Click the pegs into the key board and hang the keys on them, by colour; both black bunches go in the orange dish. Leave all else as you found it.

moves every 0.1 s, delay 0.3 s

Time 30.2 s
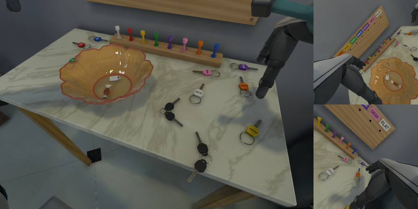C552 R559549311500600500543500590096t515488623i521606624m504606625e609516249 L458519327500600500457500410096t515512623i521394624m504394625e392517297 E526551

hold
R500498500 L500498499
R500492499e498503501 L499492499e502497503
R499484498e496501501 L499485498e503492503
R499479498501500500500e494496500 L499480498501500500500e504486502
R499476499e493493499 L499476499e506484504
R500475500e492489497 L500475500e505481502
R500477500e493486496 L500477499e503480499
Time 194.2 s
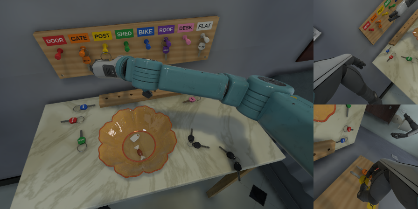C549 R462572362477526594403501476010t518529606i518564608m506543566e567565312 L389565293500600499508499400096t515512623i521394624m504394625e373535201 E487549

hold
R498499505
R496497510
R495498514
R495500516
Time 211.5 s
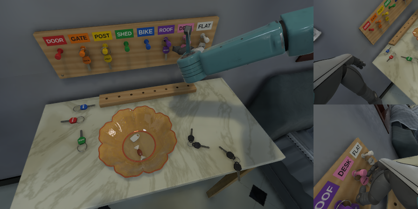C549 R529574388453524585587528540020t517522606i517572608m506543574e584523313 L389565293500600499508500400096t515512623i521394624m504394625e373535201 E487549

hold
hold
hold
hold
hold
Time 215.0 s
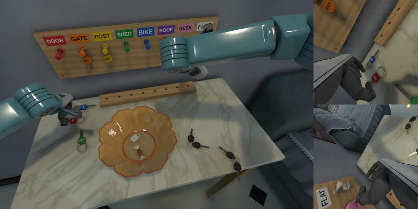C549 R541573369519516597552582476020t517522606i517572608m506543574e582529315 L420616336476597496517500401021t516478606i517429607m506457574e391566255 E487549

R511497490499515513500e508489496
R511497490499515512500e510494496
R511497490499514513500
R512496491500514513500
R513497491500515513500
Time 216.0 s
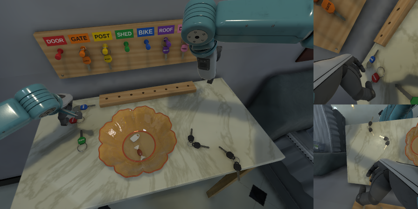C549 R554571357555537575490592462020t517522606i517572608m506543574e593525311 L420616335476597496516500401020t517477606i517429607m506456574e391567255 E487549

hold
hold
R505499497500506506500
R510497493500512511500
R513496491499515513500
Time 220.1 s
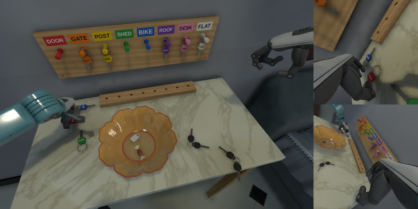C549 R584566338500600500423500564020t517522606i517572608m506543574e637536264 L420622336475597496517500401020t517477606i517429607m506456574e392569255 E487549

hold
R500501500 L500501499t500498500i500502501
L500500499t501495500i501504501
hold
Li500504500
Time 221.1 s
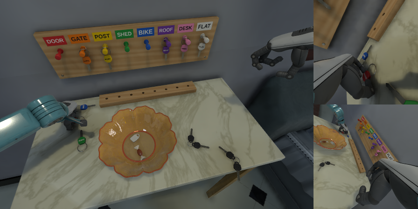C549 R584566338500600500423500564020t517522606i517572608m506543574e637536264 L420626336476597496517500401013t517473606i517434607m506456574e392570255 E487549

Lt500497499i500503499m500500497
L500500500m500500497
L500496500m500500497
L500491500501499500500t500498500m500500497
L502481503504495498500m500500497
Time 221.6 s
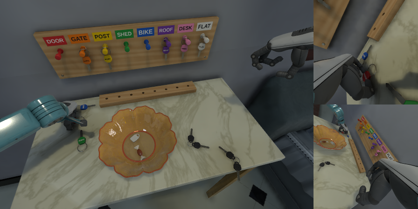C549 R584566338500600500423500564020t517522606i517572608m506543574e637536264 L420626336476597496517500401012t517473606i518435607m506456571e393570255 E487549

L506474506508491496500t500499500
L507474508511488494500
L507479508512487493500
L507483508512486493500m500500501
L507484508512487493500
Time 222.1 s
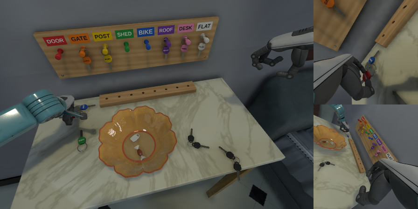C549 R584566338500600500423500564020t517522606i517572608m506543574e637536264 L421618338479598502526507404012t517472606i517435607m506456567e392569255 E487549

L507485508512487493500
L506485507513487493500
L505486507513488492500e504504502
L505486506513489492500
L505485506513489492500
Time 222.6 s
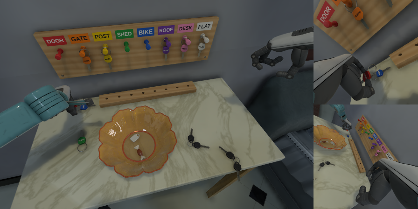C549 R584566338500600500423500564020t517522606i517572608m506543574e637536264 L426608343491597522552524418012t517472607i517435607m506456568e395572256 E487549

L505486505513489491500
L503486505513489491500
L503486505513489491500
L503485504514489491500
L503485503514490491500
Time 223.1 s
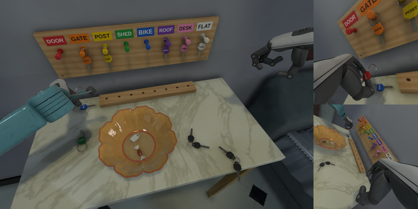C549 R584566338500600500423500564020t517522606i517572608m506543574e637536264 L428600347498591542570531436012t517472607i517435607m506456568e397575256 E487549

L502485503514490491500
L501486503514491490500e505505501
L501486502514491490500
L500486501514491490500
L500486501514491490500
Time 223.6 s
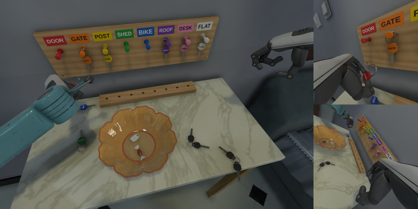C549 R584566338500600500423500564020t517522606i517572608m506543574e637536264 L429591350503575566587530461012t517472607i517435607m506456568e401580256 E487549

L500487501514491490500
L499486500514492490500
L499487499514492490500
L498487500515492490500
L498487500515492490500e506505500
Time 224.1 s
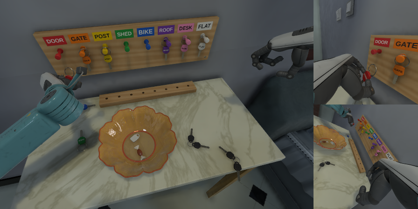C549 R584566338500600500423500564020t517522606i517572608m506543574e637536264 L429583351503557582596521481012t517472607i517435607m506456568e404583256 E487549

L497488501514493490500
L496489502514493491500
L496493505511495493500
L497496507507497496500
L498498505503498498500
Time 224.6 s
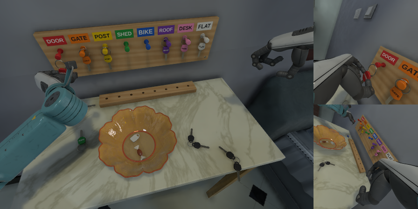C549 R584566338500600500423500564020t517522606i517572608m506543574e637536264 L428575352498531595600504500012t517472607i517435607m506456568e409587256 E487549

hold
hold
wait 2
L499499505
L497498510
L496498515
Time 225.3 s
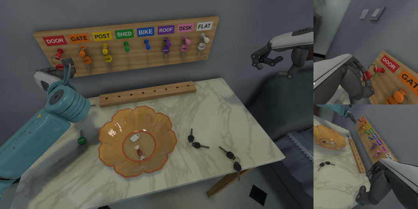C549 R584566338500600500423500564020t517522606i517572608m506543574e637536264 L427574354496525597600500504012t517472607i517435607m506456568e410588257 E487549

L496499517
L497500516e502493508
L497501514
L497503510
L499506506i500502500
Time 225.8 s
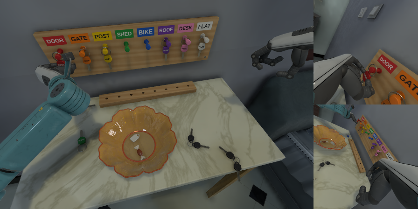C549 R584566338500600500423500564020t517522606i517572608m506543574e637536264 L425573359496525597600500504012t517472607i517435607m506456568e412586260 E487549

L500505502t500500499i500501500
Lt500501500i500499500
L500501500t500502500
Lt500502500i500498499
Lt500503500i500497499
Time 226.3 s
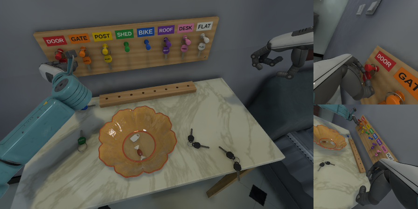C549 R584566338500600500423500564020t517522606i517572608m506543574e637536264 L424575364496525597600500504012t517472606i517435608m506456568e413585262 E487549

Lt499504500i499495500m500500501
Lm500500503
Lm500500505
hold
Lm500500503
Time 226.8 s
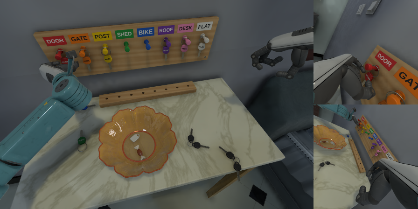C549 R584566338500600500423500564020t517522606i517572608m506543574e637536264 L424575364496525597600500504017t517476606i517431607m506456568e413585262 E487549

hold
Lm500500501
hold
hold
hold
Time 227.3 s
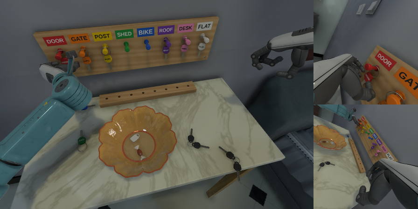C549 R584566338500600500423500564020t517522606i517572608m506543574e637536264 L424575364496525597600500504021t516478606i517429607m506456574e413585262 E487549

L502500492
L503501485499501500500
L504505483495502502500
L504509486491504505500
R500500500 L505514490487506507500
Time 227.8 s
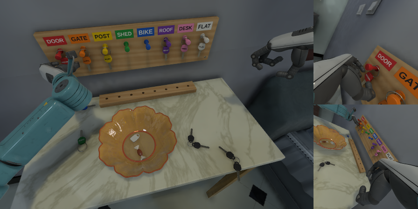C549 R584566338500600500423500564020t517522606i517572608m506543574e637536264 L424575363496525597600500504021t516478606i517429607m506456574e413586261 E487549

L503516494485507508500e489494497
L503516496484508509500e489492499
L501516497484508509500e490493500
L501516498485508508500e491494499
L501516498485509508500
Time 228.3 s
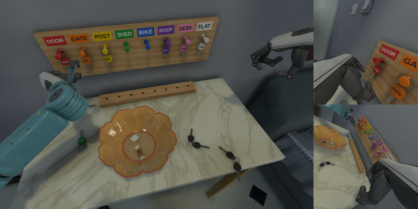C549 R584566338500600500423500564020t517522606i517572608m506543574e637536264 L427582356502544590599511493021t516478606i517429607m506456574e407585257 E487549

L501516498485510508500
L501516498485510508500
L500515497485510508500
L500515497485511508500
L500514497486511507500
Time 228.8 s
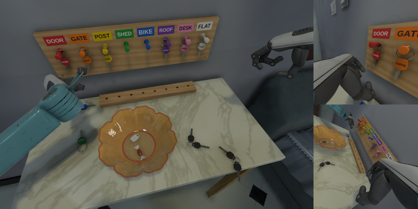C549 R584566338500600500423500564020t517522606i517572608m506543574e637536264 L428591354506566575595520474021t516478606i517429607m506456574e404582257 E487549

L500513497486511507500
L499513496486512507500
L499514496487513507500e491489500
L499513497488513507500
L498512497487513507500
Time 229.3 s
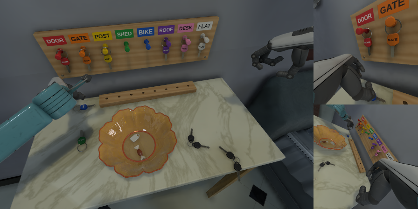C549 R584566338500600500423500564020t517522606i517572608m506543574e637536264 L428600351508586551583523448021t516478606i517429607m506456574e400578257 E487549

L498511497487514506500
L498511497488514505500
L498510497489515505500
L497509498489515505500
L496509500490515505500
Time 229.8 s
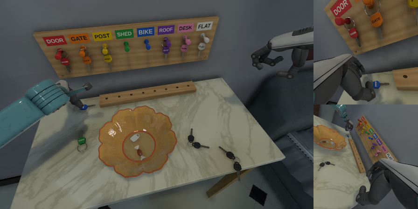C549 R584566338500600500423500564020t517522606i517572608m506543574e637536264 L427607349507596527564517425021t516478606i517429607m506456574e396573257 E487549

L495509502490516505500
L494510507491517504500
L494510511492516504500
L495509512495511503500
L496506511498505501500
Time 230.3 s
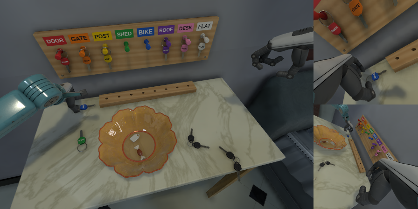C549 R584566338500600500423500564020t517522606i517572608m506543574e637536264 L425613348503600507539505408021t516478606i517429607m506456574e395569259 E487549

L498503507
hold
hold
hold
hold
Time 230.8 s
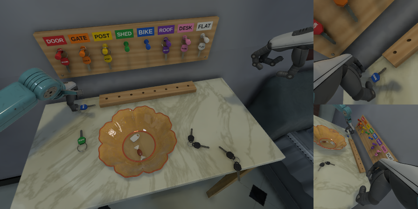C549 R584566338500600500423500564020t517522606i517572608m506543574e637536264 L423616352500600500526500403021t516478606i517429607m506456574e398568262 E487549

L503511501
L505520503e506505503
L505522503
L504517502t500497500i500502500
L502513501t501495500i501505500
L502508501
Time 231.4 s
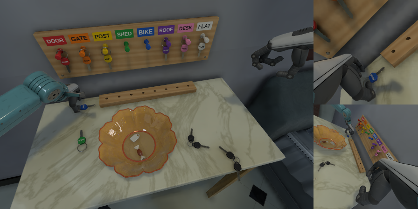C549 R584566338500600500423500564020t517522606i517572608m506543574e637536264 L424620353500600500526500403021t516478606i517429607m506456574e399569263 E487549

L501505500i501505500
Lt500498500i500505500
hold
L500501500t500502500i499500500
Lt500500499i500501499m500500498
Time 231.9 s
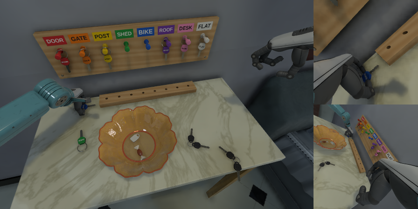C549 R584566338500600500423500564020t517522606i517572608m506543574e637536264 L425626354500600500526500403014t517473606i518433607m506456574e401571263 E487549

Lt500499499m500500497
Lt500497499i500503499m500500497
Lm500500497
Lm500500497
L500496500t500498500i500503500m500500497
L501491498500501501500m500500497
L507481490502504503500m500500497
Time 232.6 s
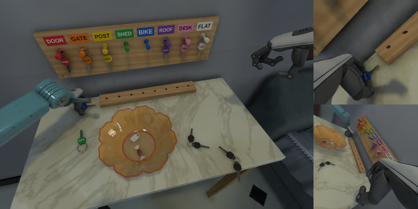C549 R584566338500600500423500564020t517522606i517572608m506543574e637536264 L425626354500600500526500404012t517472606i518436607m506456570e401571263 E487549

L514473481504507506500i501504499
L518472484505510509500
L520476492506512511500
L521479499507513512500
L521481502507513512500
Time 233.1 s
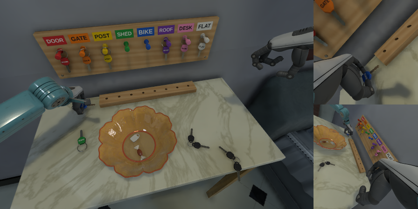C549 R584566338500600500423500564020t517522606i517572608m506543574e637536264 L430616348492600506517507402011t517472607i518436608m506456566e397569261 E487549

L521482504507513512500
L521483505507513512500e504492509
L521484506507513513500
L521483507508513513500
L522484506508513512500
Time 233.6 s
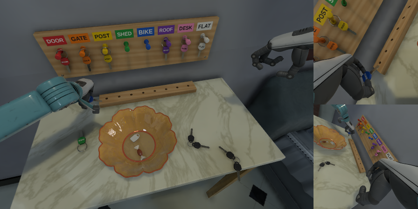C549 R584566338500600500423500564020t517522606i517572608m506543574e637536264 L440606350473594522490520403011t517472607i518436608m506456566e398566264 E487549

L522484506508513512500
L523485506508513512500
L523485506508512513500
L524485506508512513500
L524484506509512513500e509492510
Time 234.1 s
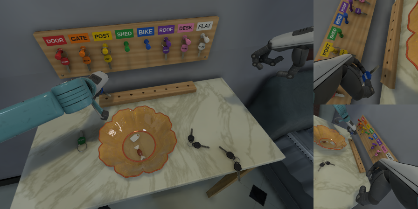C549 R584566338500600500423500564020t517522606i517572608m506543574e637536264 L450597354461582541464528411011t517472607i518436608m506456566e401564268 E487549

L524485505509512512500e509491509
L524486505509511512500
L525487505509511513500
L525487505509511513500
L525487504509512513500
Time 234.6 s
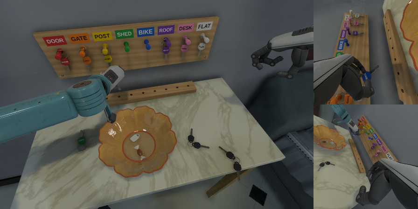C549 R584566338500600500423500564020t517522606i517572608m506543574e637536264 L463589358455564562439529426011t517472607i518436608m506456566e406561273 E487549

L525487503509512513500
L526488503510511512500
L527488503510511512500e512492509
L526489503510511513500e511491509
L525490503510510513500e512492508
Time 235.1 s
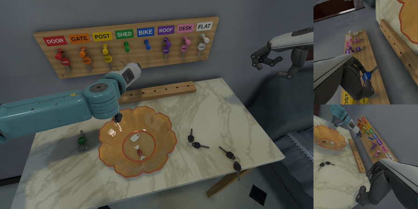C549 R584566338500600500423500564020t517522606i517572608m506543574e637536264 L478580361458539582418522447011t517472607i518436608m506456566e413558278 E487549

L525492504510510513500
L525491506510511512500
L523493511510510512500
L520495515510509511500
L512497515507506507500
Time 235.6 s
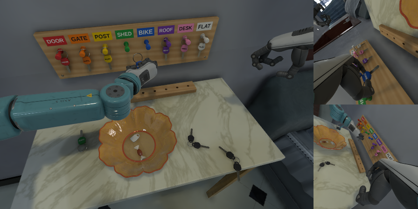C549 R584566338500600500423500564020t517522606i517572608m506543574e637536264 L492574364469513594406508468011t517472607i518436608m506456566e419554282 E487549

L504498513503503503500
hold
hold
L500500500
hold
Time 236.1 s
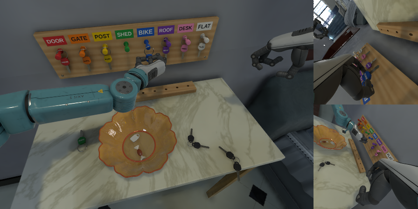C549 R584566338500600500423500564020t517522606i517572608m506543574e637536264 L498572371477500597403500477011t517472607i518436608m506456566e424554284 E487549

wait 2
L499500505
L498499510
L497499515
L497500517e506496503
L496501516
